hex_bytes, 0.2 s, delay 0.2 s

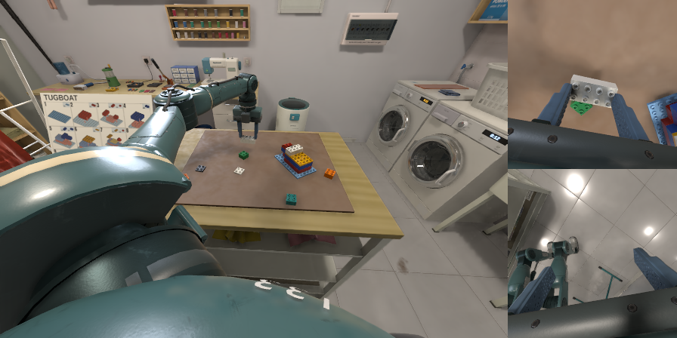R 485 234 -183, 0 100 0, 71 0 -71, 110. L -25 376 654, 0 100 0, 98 0 -18, 57. Base. Head 45 41. Camera 463, 0 66 75, 100 0 0

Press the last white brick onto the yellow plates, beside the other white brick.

8008008008008008000007029F7789801806691936800800800800800
